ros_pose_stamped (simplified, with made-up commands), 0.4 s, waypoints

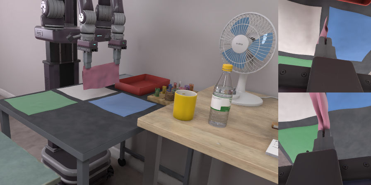R 394 -226 185, 0 0 -100, 100 -1 0, 2. L 399 -26 186, 0 0 -100, 100 -2 0, 2. Base. Camera 1293 -967 421, -58 76 -30, 78 62 7
right_pose: {position: {x: 0.3942, y: -0.2257, z: 0.1849}, orientation: {x: -0.710, y: -0.705, z: 0.002, w: 0.000}}
right_gripper: {position: 0.0025}
left_pose: {position: {x: 0.3986, y: -0.0257, z: 0.1858}, orientation: {x: 0.713, y: 0.701, z: 0.001, w: 0.003}}
left_gripper: {position: 0.0025}
base: {forward: 0.0000, left: 0.0000, turn_left: 0.000}

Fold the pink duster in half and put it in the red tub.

right_pose: {position: {x: 0.3902, y: -0.2006, z: 0.1960}, orientation: {x: -0.709, y: -0.705, z: 0.002, w: 0.000}}
right_gripper: {position: 0.0005}
left_pose: {position: {x: 0.3945, y: -0.0011, z: 0.1965}, orientation: {x: 0.713, y: 0.701, z: 0.001, w: 0.001}}
left_gripper: {position: 0.0000}
base: {forward: 0.0000, left: -0.0001, turn_left: 0.000}
